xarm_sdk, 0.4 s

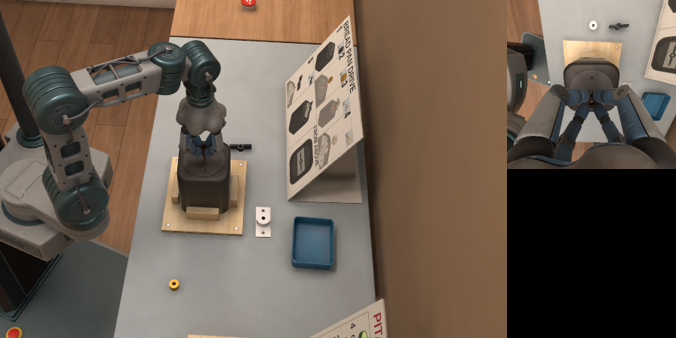R 402 225 206, 0 0 -100, 93 -36 0, 16, tips 0 -18 156, 18 0 157, 0 18 157, -17 0 158. Base. Camera 860 -593 1360, -22 56 -80, 91 41 3
arm.set_servo_cartesian([402.3, 225.1, 205.5, 179.9, 0.0, 68.7])
arm.set_gripper_position(87)
arm.move_thumb(0.0, -17.7, 156.4)
arm.move_index(18.0, 0.0, 157.4)
arm.move_middle(0.0, 17.8, 157.3)
arm.move_ring(-17.3, 0.0, 157.6)
base.move(0.0, 0.0, 0.0)

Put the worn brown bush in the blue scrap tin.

arm.set_servo_cartesian([427.8, 223.6, 228.0, 179.9, 0.0, 69.5])
arm.set_gripper_position(9)
arm.move_thumb(0.0, -11.7, 153.4)
arm.move_index(5.7, 0.0, 151.8)
arm.move_middle(0.0, 4.5, 150.9)
arm.move_ring(-4.0, 0.0, 151.1)
